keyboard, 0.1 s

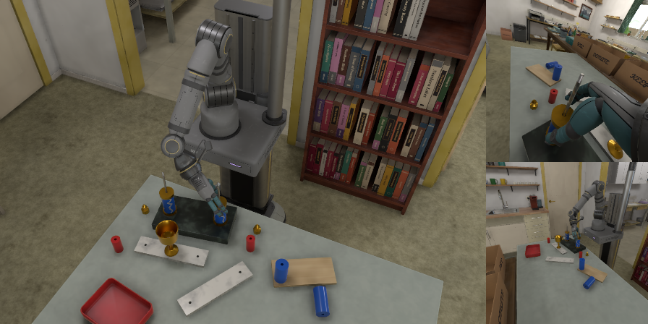R -68 1030 815, 45 88 14, 29 0 -96, 68, tips 13 -1 105, 18 80 106, 4 80 105. Base. Camera 1954, 0 73 69, 100 0 0

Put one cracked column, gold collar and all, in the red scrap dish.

> a1 f7 x1
